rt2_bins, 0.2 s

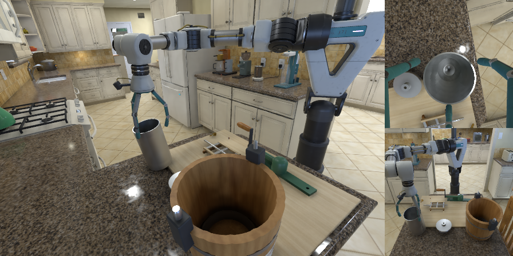R 426 -644 193, 0 -7 -100, -98 -21 1, 137, tips 0 -75 200, 65 37 200, -65 37 200. Base. Camera 950 -191 497, -81 -39 -43, -41 91 -6

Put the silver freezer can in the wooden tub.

0 127 129 123 128 128 128 54 128 128 128 128 128 128 128 128 128 128 128 128
